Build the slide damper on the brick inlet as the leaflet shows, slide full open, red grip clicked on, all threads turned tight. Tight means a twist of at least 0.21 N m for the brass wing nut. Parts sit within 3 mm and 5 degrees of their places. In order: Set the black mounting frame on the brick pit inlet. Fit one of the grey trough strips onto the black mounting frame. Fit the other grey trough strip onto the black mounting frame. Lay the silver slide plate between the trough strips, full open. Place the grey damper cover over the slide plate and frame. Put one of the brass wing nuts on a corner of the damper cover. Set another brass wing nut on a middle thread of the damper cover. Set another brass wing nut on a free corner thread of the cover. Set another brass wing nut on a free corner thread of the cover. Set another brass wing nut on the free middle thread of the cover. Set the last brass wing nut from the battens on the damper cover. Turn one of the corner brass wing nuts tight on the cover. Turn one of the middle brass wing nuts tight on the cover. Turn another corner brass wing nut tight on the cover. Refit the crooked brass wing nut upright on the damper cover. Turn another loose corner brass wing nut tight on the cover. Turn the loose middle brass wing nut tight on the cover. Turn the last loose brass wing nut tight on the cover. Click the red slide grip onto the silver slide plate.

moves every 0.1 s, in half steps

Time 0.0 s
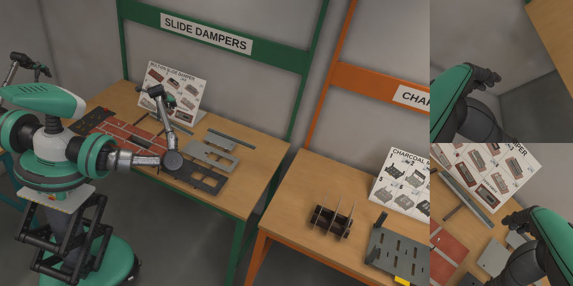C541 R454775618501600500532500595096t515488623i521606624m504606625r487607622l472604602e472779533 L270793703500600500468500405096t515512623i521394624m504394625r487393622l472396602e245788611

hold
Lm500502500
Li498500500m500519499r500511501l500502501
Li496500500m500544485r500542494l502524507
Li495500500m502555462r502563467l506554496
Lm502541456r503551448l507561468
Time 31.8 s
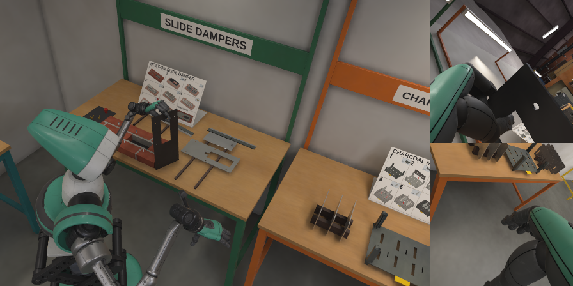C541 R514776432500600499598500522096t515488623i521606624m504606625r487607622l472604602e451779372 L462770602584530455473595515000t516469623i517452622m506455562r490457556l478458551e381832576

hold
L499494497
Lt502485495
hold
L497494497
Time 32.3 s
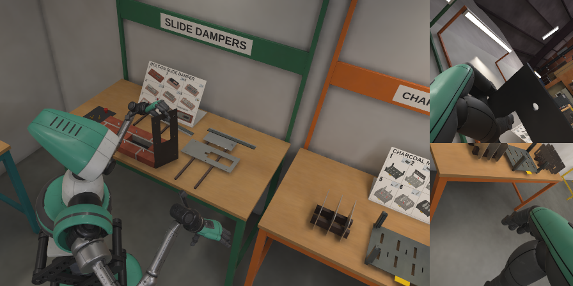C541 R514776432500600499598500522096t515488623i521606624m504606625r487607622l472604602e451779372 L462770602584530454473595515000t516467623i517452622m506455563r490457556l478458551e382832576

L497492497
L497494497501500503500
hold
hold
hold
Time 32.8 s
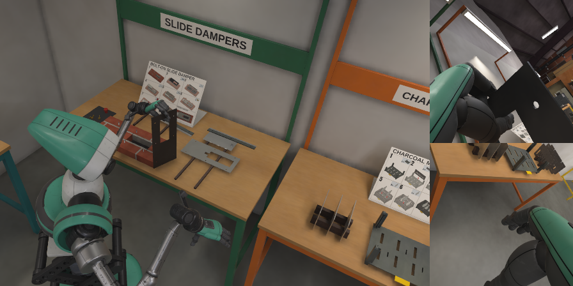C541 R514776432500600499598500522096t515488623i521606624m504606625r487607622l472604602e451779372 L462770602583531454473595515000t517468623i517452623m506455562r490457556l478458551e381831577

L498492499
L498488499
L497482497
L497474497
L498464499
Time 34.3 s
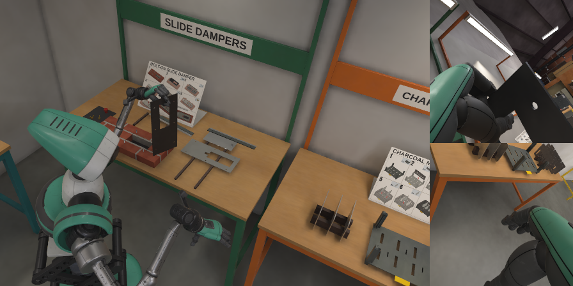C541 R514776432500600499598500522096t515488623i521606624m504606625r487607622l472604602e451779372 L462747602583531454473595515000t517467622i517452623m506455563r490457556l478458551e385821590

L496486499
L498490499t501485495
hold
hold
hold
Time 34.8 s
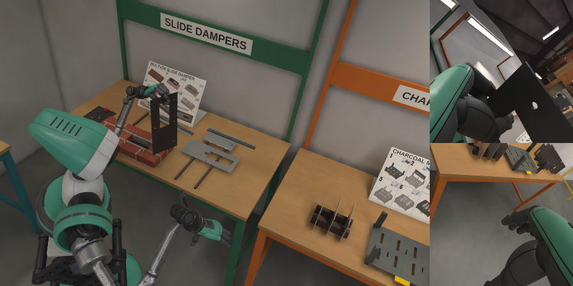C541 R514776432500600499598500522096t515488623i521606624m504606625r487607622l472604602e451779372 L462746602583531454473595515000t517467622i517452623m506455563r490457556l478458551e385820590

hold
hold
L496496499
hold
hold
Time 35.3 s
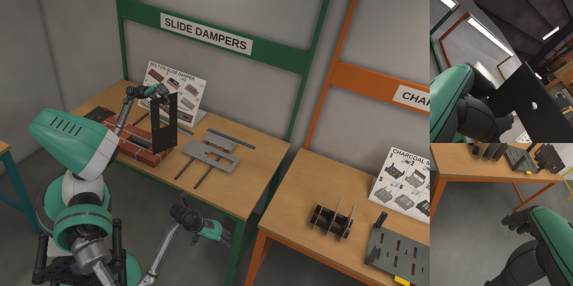C541 R514776432500600499598500522096t515488623i521606624m504606625r487607622l472604602e451779372 L461746602583531454473595515000t516467622i517452623m506455563r490457556l478458551e385820590

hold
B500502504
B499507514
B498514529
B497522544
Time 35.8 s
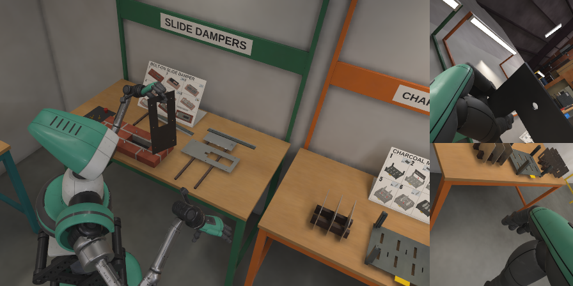C541 R515776439500600500597500526096t515488623i521606624m504606625r487607622l472604602e454779378 L456746607585531458472595514000t516467622i517452622m506455562r490457556l478458551e379820593

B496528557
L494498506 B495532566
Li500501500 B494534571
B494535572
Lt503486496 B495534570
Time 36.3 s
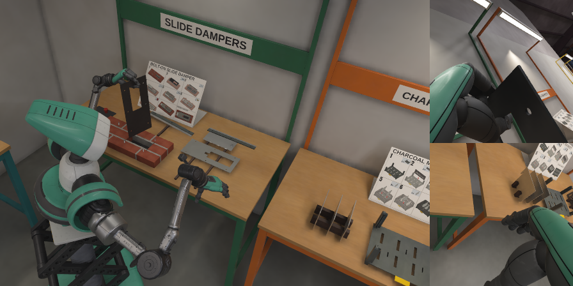C541 R513776489501600499588500548096t515488623i521606624m504606625r487607622l472604602e469779414 L416746638593531479470595507000t515467622i517451623m506455562r490457556l478458551e345820605

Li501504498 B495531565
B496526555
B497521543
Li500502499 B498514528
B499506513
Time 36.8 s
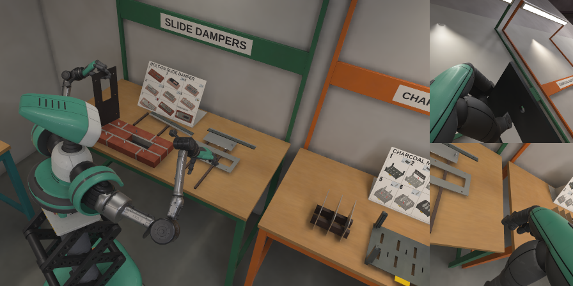C541 R503775526501600499577500564096t515488623i521606624m504606625r487607622l472604602e474779443 L380746654595531497469595501000t517466622i518452622m506455563r490457556l478458551e318820609

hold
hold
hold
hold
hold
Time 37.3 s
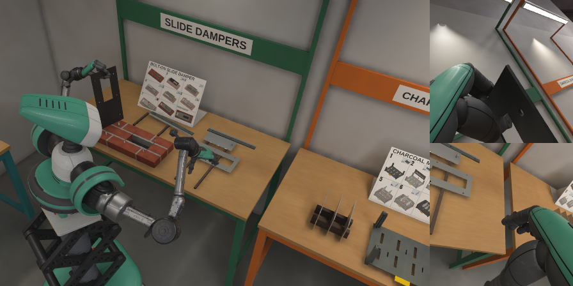C541 R504776526501600499577500564096t515488623i521606624m504606625r487607622l472604602e474779444 L380746653595531497469595501000t517466622i518452622m506455562r490457556l478458551e317820608

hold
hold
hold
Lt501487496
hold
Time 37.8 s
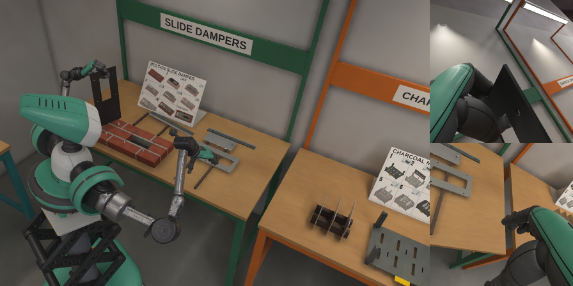C541 R504776526501600499577500564096t515488623i521606624m504606625r487607622l472604602e474779444 L380746654595531497469595501000t517465622i518452622m506455562r490457556l478458551e317820608

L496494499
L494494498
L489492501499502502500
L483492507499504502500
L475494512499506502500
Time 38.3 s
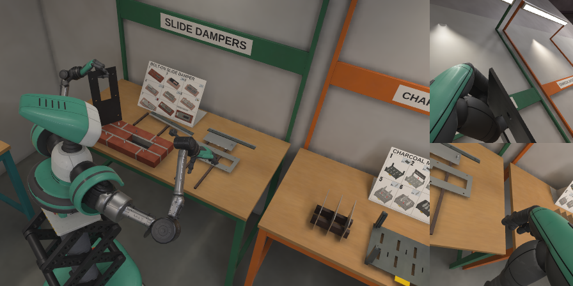C541 R504776526501600499577500564096t515488623i521606624m504606625r487607622l472604602e474779444 L378745654595531496469595501000t517465622i518452622m506455562r490457556l478458551e317819609

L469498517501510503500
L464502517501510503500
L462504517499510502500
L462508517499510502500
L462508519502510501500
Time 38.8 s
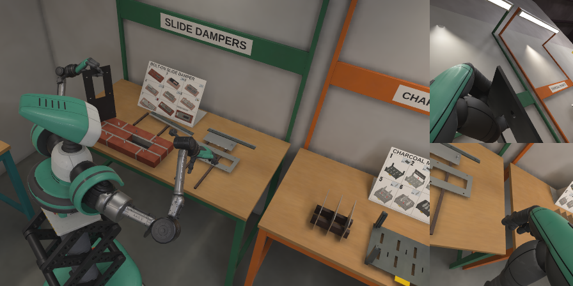C541 R504776526501600499577500564096t515488623i521606624m504606625r487607622l472604602e474779444 L369748659594531487469595504000t517465622i518452622m506455563r490457556l478458551e316816612

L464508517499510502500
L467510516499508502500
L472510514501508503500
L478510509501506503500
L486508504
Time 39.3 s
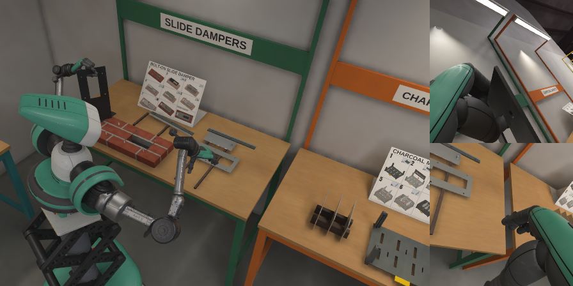C541 R503776526501600499577500564096t515488623i521606624m504606625r487607622l472604602e474779444 L361752663593531480470595506000t517465622i518452622m506455563r490457556l478458551e316813614

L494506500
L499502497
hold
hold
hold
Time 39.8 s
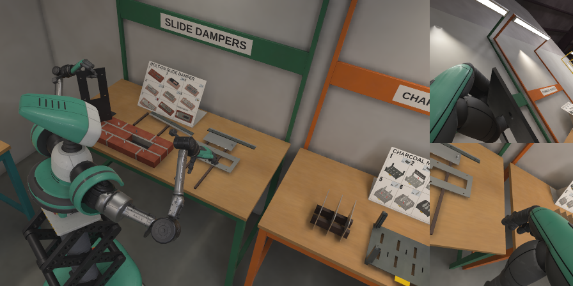C541 R504776526501600499577500564096t515488623i521606624m504606625r487607622l472604602e474779444 L360753664593531480470595506000t517465622i518452622m506455563r490457556l478458551e316814614

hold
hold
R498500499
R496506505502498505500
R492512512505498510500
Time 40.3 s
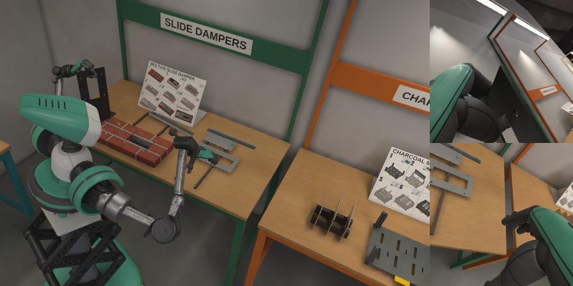C541 R503776527500600500577500564096t515488623i521606624m504606625r487607622l472604602e474779444 L360753664593531480470595506000t517465622i518452622m506455562r490457556l478458551e316813614

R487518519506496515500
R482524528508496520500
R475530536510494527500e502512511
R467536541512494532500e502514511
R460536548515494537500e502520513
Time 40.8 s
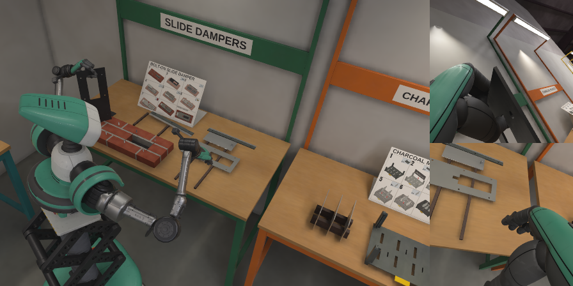C541 R497783536479598507572511568096t515488623i521606624m504606625r487607622l472604602e475783447 L360753664593531480470595506000t517465622i518452622m506455563r490457556l478458551e316813614

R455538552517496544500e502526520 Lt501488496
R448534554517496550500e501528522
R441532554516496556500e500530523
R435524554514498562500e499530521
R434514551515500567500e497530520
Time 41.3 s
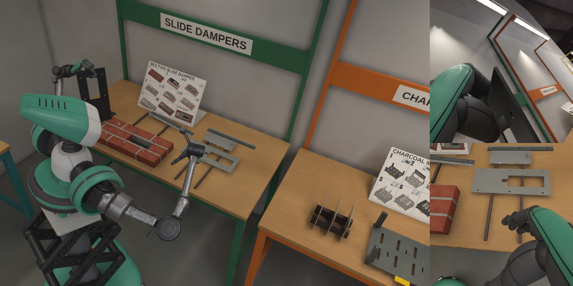C541 R480791551436575518559533573096t515488623i521606624m504606625r487607622l472604602e475790453 L360753664593531480469595506000t517465622i518452622m506455563r490457556l478458551e316814614

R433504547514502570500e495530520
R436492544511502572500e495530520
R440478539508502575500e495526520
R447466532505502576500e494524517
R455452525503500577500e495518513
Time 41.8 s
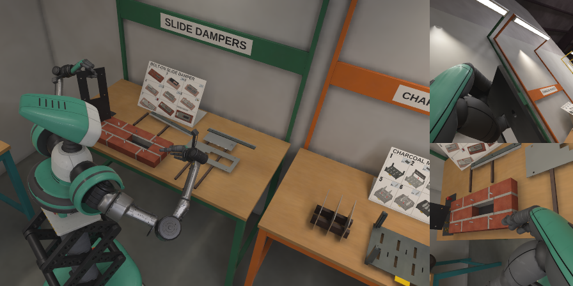C541 R464787562406524523533555576096t515488623i521606624m504606625r487607622l472604602e474798458 L360753664593531480470595506000t517465622i518452622m506455562r490457556l478458551e316813614

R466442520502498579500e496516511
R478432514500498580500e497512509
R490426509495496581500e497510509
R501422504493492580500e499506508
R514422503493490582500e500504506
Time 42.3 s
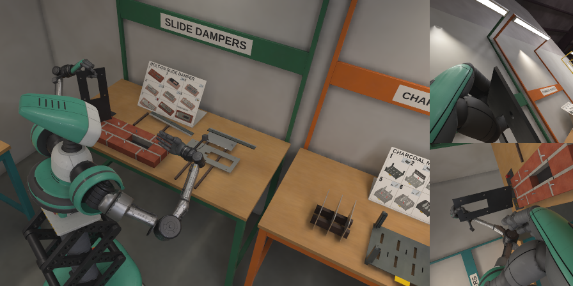C541 R458765567417449521481564575096t515488623i521606624m504606625r487607622l472604602e474800461 L360753664593531480470595506000t517465622i518452622m506455563r490457556l478458551e316813614

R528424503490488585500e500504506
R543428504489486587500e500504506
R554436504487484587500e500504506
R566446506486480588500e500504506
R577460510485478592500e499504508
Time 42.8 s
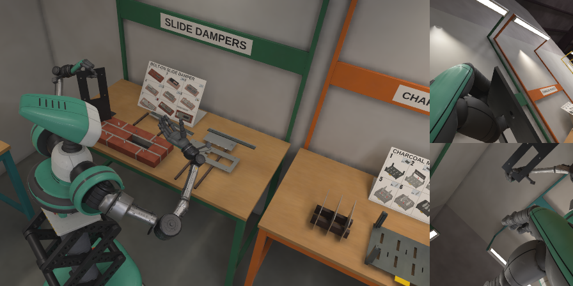C541 R472746569474406524430535562096t515488623i521606624m504606625r487607622l472604602e474801463 L360753664593531480470595506000t517465622i518452622m506455563r490457556l478458551e316814614

R586476515485476592500e497504508
R591492519485472592500e497504508
R592508521484470594500e500504506
R591524525486468595500e500504506
R588540528488466595500e500504506
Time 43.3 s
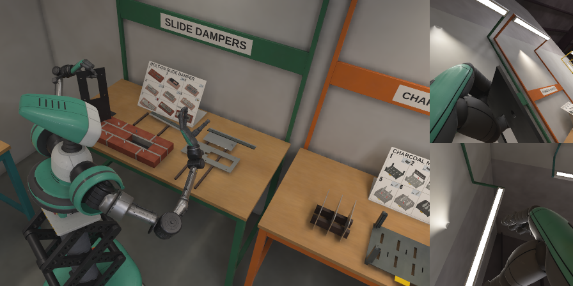C541 R499746576545421541413471540096t515488623i521606624m504606625r487607622l472604602e474802465 L360753664593531480469595506000t517465622i518452622m506455562r490457556l478458551e316814614

R582554533488466595500e499504508
R572568536491466594500e499504508
R562580542491464594500e498504512
R547594552488464595500e499504516
R527606569480464595500e498506525
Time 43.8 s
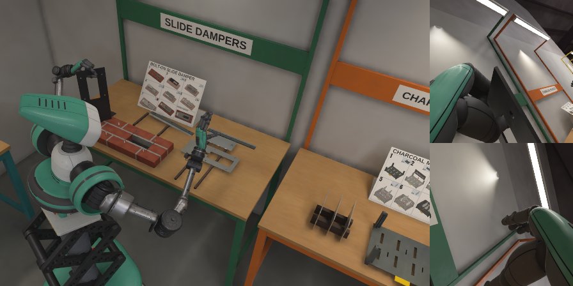C541 R518768589572482567457413523096t515488623i521606624m504606625r487607622l472604602e473803469 L360753664593531480470595506000t517465622i518452622m506455563r490457556l478458551e316813614

R502612587470460587500e500506536
R476596595463458570500e501504547
R462572586461460546500e499502551
R457546570464462526500e498498550
R461530552466462514500e499494546
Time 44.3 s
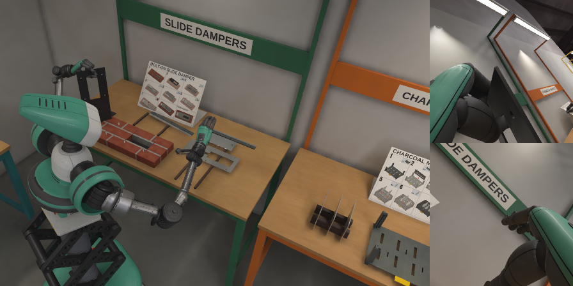C541 R512794612539541583496411546096t515488623i521606624m504606625r487607622l472604602e473804480 L360753664593531480470595506000t517465622i518452622m506455563r490457556l478458551e316813614

R468520538468464506500
R474518525470466502500
R476512515472468501500e498490537
R477510505474468502500e496490535
R478510497476468502500e497490533
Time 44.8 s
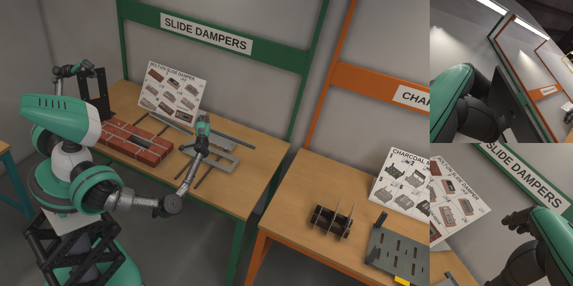C541 R503799619512564576481426565096t515488623i521606624m504606625r487607622l472604602e472802491 L360753664593531480470595506000t517465622i518452622m506455563r490457556l478458551e316814614

R476510490480468504500e496490530
R475508485482470504500e495490528
R474504483482470504500e495488528
R473506480484470505500e497488527
R472504478485470506500e496490524
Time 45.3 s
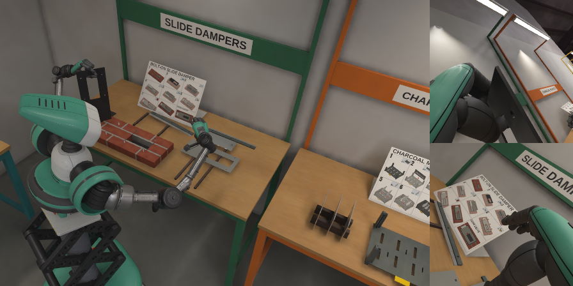C541 R496803615490576564465437569096t515488623i521606624m504606625r487607622l472604602e471799498 L360753664593531480470595506000t517465622i518452622m506455563r490457556l478458551e316814614

R472500476487472506500e494490523
R473500474489474507500e495490521
R475500474490474505500e495490520
R477500475492476506500e498492518
R479498476492478506500e497492516
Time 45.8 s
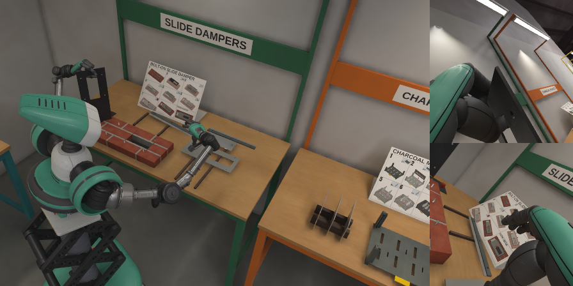C541 R488803608472581551452442565096t515488623i521606624m504606625r487607622l472604602e470797504 L360753664593531480470595506000t517465622i518452622m506455563r490457556l478458551e316814614

R483496477494480504500e495492515
R484496480497482503500
R485498482497486503500
R489498483497488503500
R492498487497490503500
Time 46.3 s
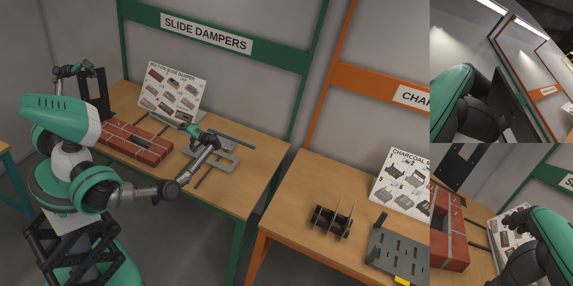C541 R484803603462582543444442560096t515488623i521606624m504606625r487607622l472604602e469795506 L360753664593531480470595506000t517465622i518452622m506455562r490457556l478458551e316813614

R494496492497494501500
R496498494500496500500
R498498495500498500500
hold
hold
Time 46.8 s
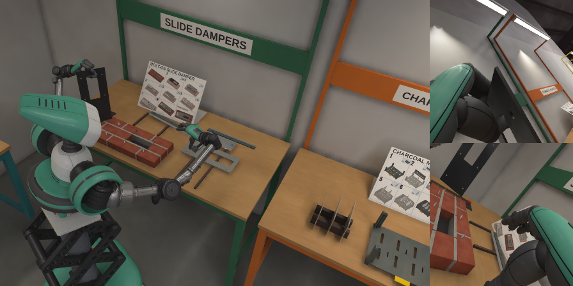C541 R483803602460582541442443558096t515488623i521606624m504606625r487607622l472604602e469795507 L360753664593531480470595506000t517465622i518452622m506455563r490457556l478458551e316813614

R501500498
hold
L499500497
L497504497
L498508495
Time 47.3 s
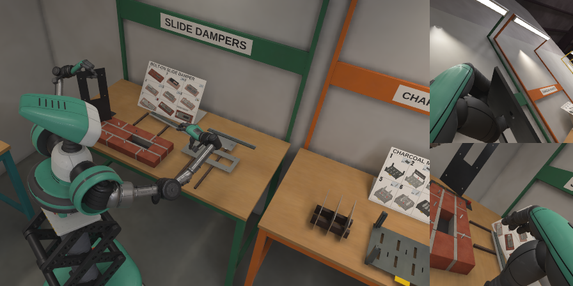C541 R483803602460582541442443558096t515488623i521606624m504606625r487607622l472604602e469795507 L360754664593531480470595506000t517465622i518452622m506455563r490457556l478458551e316814614

L498506495
L498506495
L498506495
L498508495
L497508497
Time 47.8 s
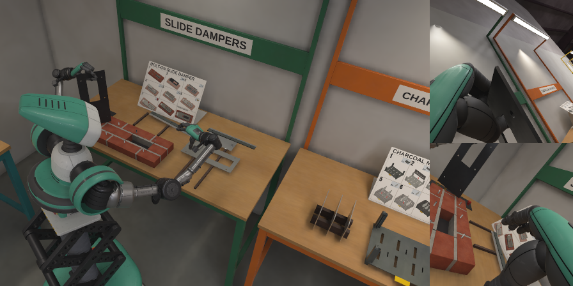C541 R483803602460582541442443558096t515488623i521606624m504606625r487607622l472604602e469795507 L360758663593531480470595506000t517465622i518452622m506455563r490457556l478458551e316816612

L497506497
L497506497e494504494
L498506495e494504494
L499504496501502503500e497502497
L514502490504502508500e497502497
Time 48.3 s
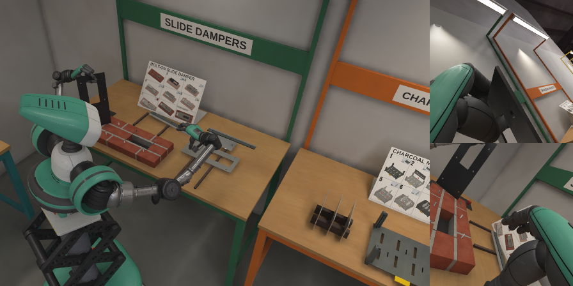C541 R483803602460582541442443558096t515488623i521606624m504606625r487607622l472604602e469795507 L360761663593531480470595507000t517465622i518452622m506455563r490457556l478458551e316817611

L532500481506500513500e498502495
L555504468509500518500t501487496i501505499e499508491
L576510458512502519500e502512488
L585520455512504519500i501507498e504514489
L589528457511506518500t500490497i501509497e508514490
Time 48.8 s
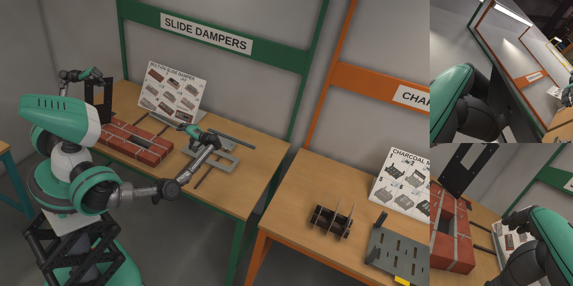C541 R483803602460582541442443558096t515488623i521606624m504606625r487607622l472604602e469795507 L374762654587545483457589516000t517462621i517448624m507454563r490457556l478458551e316818610

L586538458509510518500e509512493
L583548463507514517500t500492497e510510495
L579556468504514518500t499493498i502515493e510508497
L570560474502514518500e510508497
L552554484500510513500e508508494
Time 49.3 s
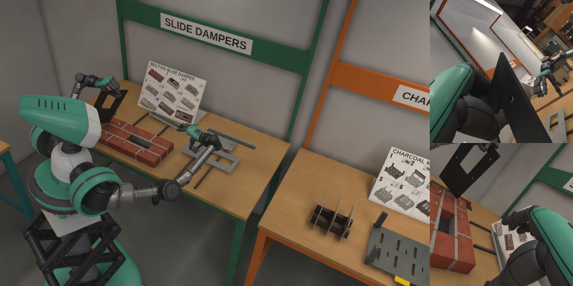C541 R483803601460582541443442558096t515488623i521606624m504606625r487607622l472604602e469795507 L395771642576561479444578528000t517460621i517448624m507454562r490457556l478458551e318819610

L532534492500508506500i502514495e508506496
L515514494t500491497i502512496e505504498
L503502497i501509497e501502498
Le498500499
L497498501499502502500
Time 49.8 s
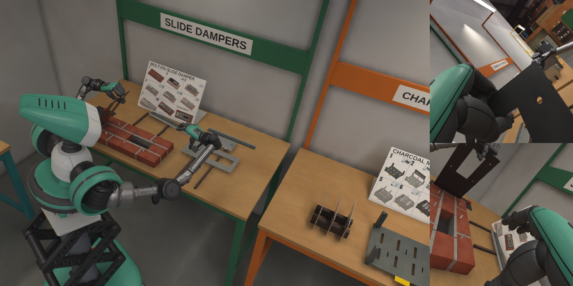C541 R483803602460582541442443558096t515488623i521606624m504606625r487607622l472604602e469795507 L399776640574563477443577529000t517467623i517449624m507455561r490457556l478458551e319820609

hold
L499498502
L505500504497502503500
L513502506494502506500
L525506513491502507500
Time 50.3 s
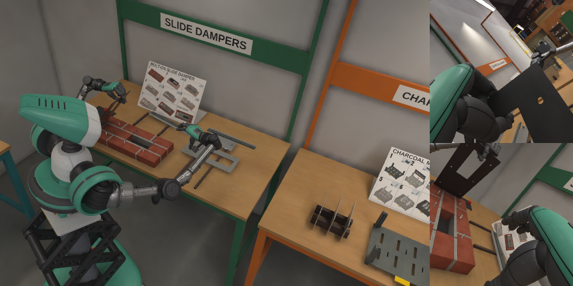C541 R483803602460582541443443558096t515488623i521606624m504606625r487607622l472604602e469795507 L401777641572564475442577528000t517467623i517449624m507455561r490457556l478458551e319819611

L534510518490500509500
L540514520493496508500t501485495i502510496
L540514518497490508500
L540518514502486507500
L542522508504486508500
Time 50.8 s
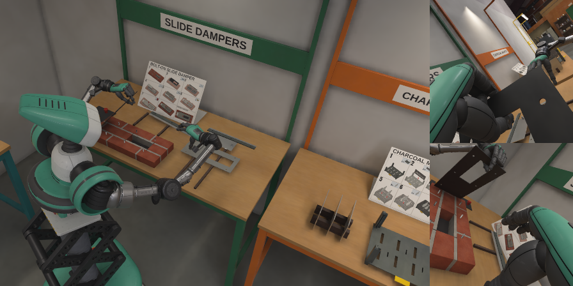C541 R483803602460582541443443558096t515488623i521606624m504606625r487607622l472604602e469795507 L411781646570567476436574521000t517467623i517449624m506455561r490457556l478458551e322817613

L542524502503492510500
L539524497503496510500
L538522488503500510500i501509497
L535522478502504511500
L531522473504506512500
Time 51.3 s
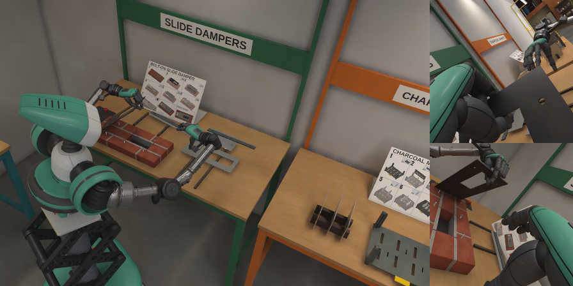C541 R483803602460582541442443558096t515488623i521606624m504606625r487607622l472604602e469795507 L422789644565574480429568521000t517467623i517448625m506455562r490457556l478458551e325817614

L526524467504510512500
L521522463504512512500
L516520459504514512500
L512518458504514512500
L509516456503514510500
